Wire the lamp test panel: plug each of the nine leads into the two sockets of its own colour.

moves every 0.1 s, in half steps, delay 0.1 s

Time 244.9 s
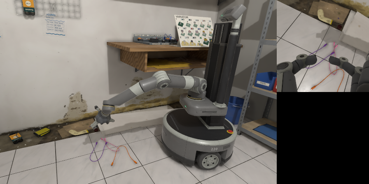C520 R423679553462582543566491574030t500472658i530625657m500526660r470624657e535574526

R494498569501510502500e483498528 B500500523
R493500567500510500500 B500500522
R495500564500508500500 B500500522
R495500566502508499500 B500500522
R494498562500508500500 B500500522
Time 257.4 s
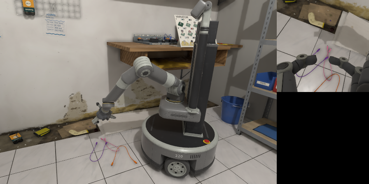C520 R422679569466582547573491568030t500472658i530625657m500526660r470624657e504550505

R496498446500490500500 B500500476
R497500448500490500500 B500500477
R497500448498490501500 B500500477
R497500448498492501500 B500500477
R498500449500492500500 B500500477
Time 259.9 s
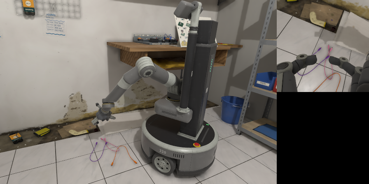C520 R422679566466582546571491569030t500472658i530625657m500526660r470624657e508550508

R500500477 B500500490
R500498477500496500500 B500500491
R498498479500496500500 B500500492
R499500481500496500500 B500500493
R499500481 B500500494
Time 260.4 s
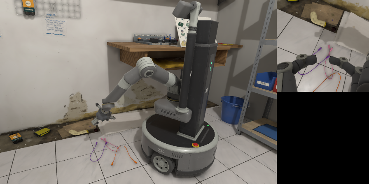C520 R422679565465582546571491570030t500472658i530625657m500526660r470624657e508550507

R498500484498498501500 B500500495
R499500487498498501500 B500500496
R500500489500498500500 B500500496
R500500489
R500500494500498500500 B500500498
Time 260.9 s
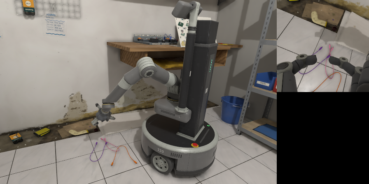C520 R422679564465582546571491570030t500472658i530625657m500526660r470624657e509550507

R500500494
R500500494500498500500
R500500494
hold
hold
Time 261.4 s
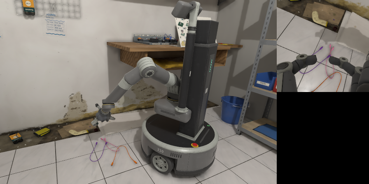C520 R422679563465582545570491571030t500472658i530625657m500526660r470624657e509550507

R498502501
R495518504496498500500t500501499m500497499
R491532510491492499500t500507497i500497502m500489495r500497502
R492532514487480499500t500502499i500499500m500497499r500500499
R495524510484468498500t500508497i500498502m500489496r500496503
R498526511486456497500t500499501i500502498m500501502r500502498
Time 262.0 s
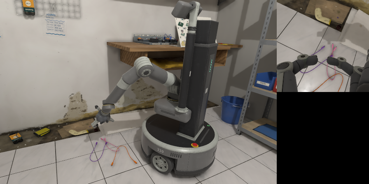C520 R420685565461585535562496578020t500476656i530622659m500520657r470622658e502548518

R501538515492444495500t500504499i500497503m500493498r500498502e455476616
R505550513499448498500t500498502i500501499m500506503r500503498e457506583
R506558510511468506500i500505496
R505560507520492512500i500505496
R500552504519516516500i500503497
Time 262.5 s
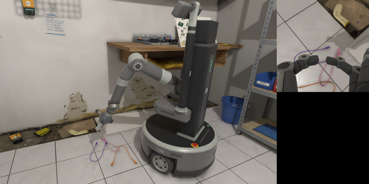C520 R420697567452586519529495596019t500477657i530622660m500519659r470624657e494550530

R491540504516534520500m500501501
R485534501512546519500t500499500i500501499
R482532498508552516500i500503497
R480532497501552513500
R476530494495552510500e535618452
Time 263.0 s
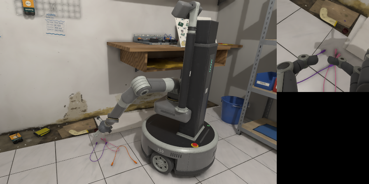C520 R417709569453575547562491578023t500476658i530623659m500522660r470625657e504587496

R473530497491552505500e514608482
R471534496485550501500e490582512
R472534506485546495500e463556542
R476540509485540489500e447540563
R487540516492532484500
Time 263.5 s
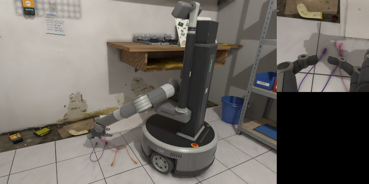C520 R411719569478580556591497541023t500476658i530622659m500522660r470625657e500608502

R498542518498522479500
R499548515501514485500
R498550511502508493500
R498534505e487526528
R498512501500500500500
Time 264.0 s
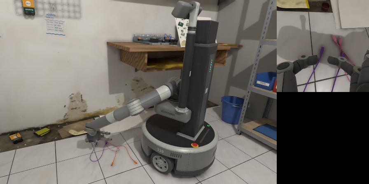C520 R410732573498582557596485525023t500476658i530622659m500522660r470625657e492621515

hold
hold
hold
Re493488505
Re485478512
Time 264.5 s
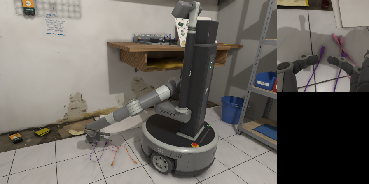C520 R410732573498582557596485525023t500476658i530622659m500522660r470625657e492621515

Re484474515
Re486476514
Re483476517
Re484478519
Re483478522
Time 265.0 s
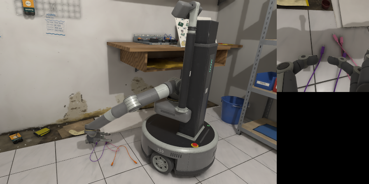C520 R410732573498582557596485525023t500476658i530622659m500522660r470625657e487613520

Re483478524
R500506504
R499524515500498500500
R500540523499496498500
R500544528500494500500
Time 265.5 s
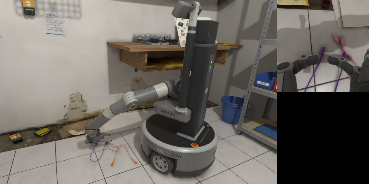C520 R409734574497582557595485526023t500476658i530622659m500522660r470625657e485612524

R499538524
R499526515
R500512511
hold
hold
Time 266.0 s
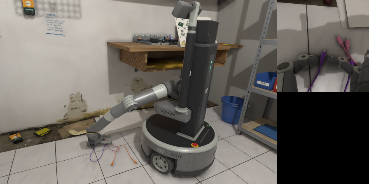C520 R409742580495582557595485528022t500476657i530622659m500522660r470625657e485619529

R503504501t500498502
R503504501499500498500t500501502i500502498m500497500
Rt500503502m500495500
Rm500495500
Rt500503501i500503497m500495500
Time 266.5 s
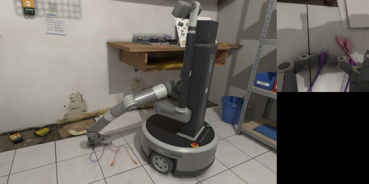C520 R409742580495582557595486529017t500478657i530621660m500518660r470625657e484619529

Rt500503501m500495500
Rt500503501m500495500
Rt500504500m500495500
Rt500504500m500495500
Rt500504500m500498500
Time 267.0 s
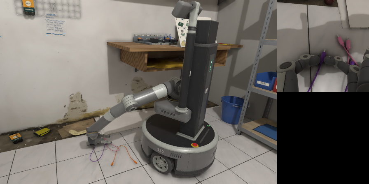C520 R409742580495582557595486529007t500481658i530621661m500512661r470625657e484619529

Rt500501500m500500499
Rt500502499i500503497m500494497r500499501
R505500502t500502499i500501499r500497502e505504492
R503492501r500496503e506500487
R500486500t500503498i500500499m500494497r500496503e504494488
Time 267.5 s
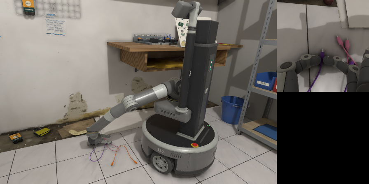C520 R409742580496582557595485528005t500482658i530619662m500510660r470623659e485619529

R500480500t500504498i500499500m500493496r500493506e503488486
R500474500t500505498i500499501m500492496r500493505e505484481
R499470498i500499501m500491496r500492506e507484478
R500478500t500506497i500499501m500490495r500492506
Rt500507496i500497502m500489494r500492505
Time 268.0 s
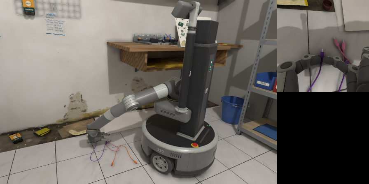C520 R409736580496582557595485529004t500482658i530615665m500510660r470613666e486615523

Rt500508496i500495503m500488493r500492505
Ri500496503r500492505
Ri500494504r500492505
R500486500i500493504r500492504
R500468500i500497502r500495502
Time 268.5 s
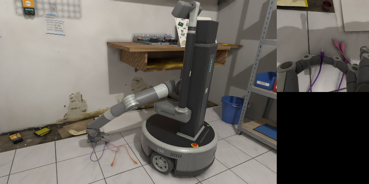C520 R409735580496582557595485528004t500482658i530607671m500510661r470600674e486615523

R499446498i500498501r500497501
R503432497500498500500i500497502r500497501
R502418489497492497500i500497501
R505412479493484494500i500498501
R508408476493478492500t500510495i500499500m500485491
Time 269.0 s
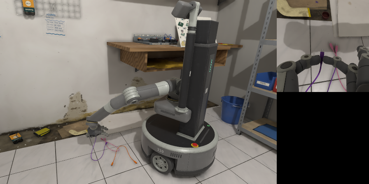C520 R410715577493584554592484536004t500482658i530602673m500510661r470596676e487594517

R507408474492476490500t500511494i500496502m500482489
R505410474490474491500t500512493i500496502m500480487
R505410474488472492500t500513492i500496502
R505408474488470492500m500479486r500501500
R503408475491468493500i500499500m500478485
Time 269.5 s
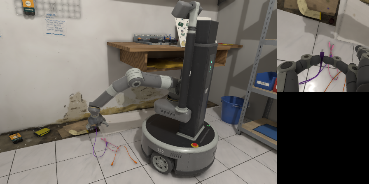C520 R411690570486589543577483561004t500483658i530598675m500510661r470596676e493564519

R503408475492466495500t500514491i500499500
R503408475492462495500t500515491i500499500m500477484
R505410474492458497500
R504410473493454498500t500515490i500498501m500476483r500499500
R506410472496452500500
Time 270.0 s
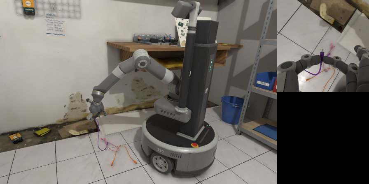C520 R412667563476592530551485585004t500483659i530597675m500510661r470597676e501541526

R506410472496450500500
R508416471493454498500e548428574
R508420477493462498500
R505432481494474500500
R504448483496486500500
